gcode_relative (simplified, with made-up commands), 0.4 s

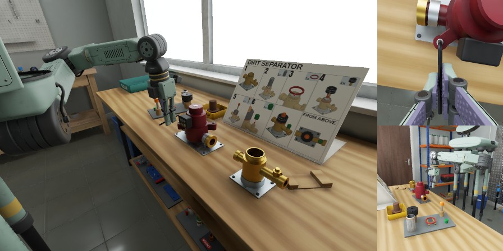R 584 -30 113, 10 -1 -99, -7 -100 0, 3. Base. Camera 178 -501 390, 65 61 -45, 65 -75 -7

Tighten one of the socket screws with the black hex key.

G91 G1 X6.4 Y8.6 Z4.4 A0.5 B5.8 C-11.1 S0.0
